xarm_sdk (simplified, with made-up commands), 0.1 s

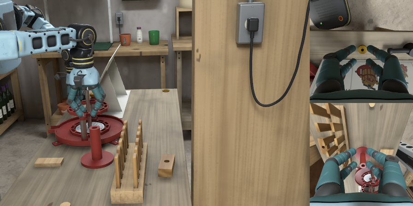R 363 -339 228, 0 0 -100, -98 20 0, 22, tips 18 -19 131, 19 19 131, -19 19 131, -19 -19 131. L 297 326 52, 0 0 -100, 20 98 0, 24, tips 19 20 131, 19 -20 131, -19 -20 131, -19 20 131. Base. Camera 387 -1365 596, 16 93 -33, 98 -18 -3
right.set_servo_cartesian([363.1, -339.1, 228.4, -180.0, 0.1, -101.8])
right.set_gripper_position(166)
right.move_thumb(18.4, -19.1, 131.0)
right.move_index(18.6, 18.9, 130.9)
right.move_middle(-18.6, 18.6, 130.7)
right.move_ring(-18.6, -19.0, 130.7)
left.set_servo_cartesian([296.6, 326.1, 52.0, -180.0, -0.1, 168.4])
left.set_gripper_position(182)
left.move_thumb(18.9, 19.8, 130.7)
left.move_index(18.6, -20.3, 131.2)
left.move_middle(-18.6, -19.8, 131.0)
left.move_ring(-18.6, 19.8, 131.2)
base.move(0.0, 0.0, 0.0)

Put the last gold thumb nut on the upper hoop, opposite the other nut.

right.set_gripper_position(167)
right.move_thumb(18.4, -18.6, 131.1)
right.move_index(18.6, 18.9, 130.7)
right.move_middle(-18.6, 19.0, 130.8)
right.move_ring(-18.6, -19.3, 130.8)
left.set_servo_cartesian([297.1, 328.1, 42.7, -180.0, -0.1, 168.3])
left.set_gripper_position(185)
left.move_thumb(18.9, 19.8, 130.6)
left.move_index(18.6, -20.3, 131.7)
left.move_ring(-18.6, 19.9, 131.2)
base.move(0.2, 0.2, 0.0)
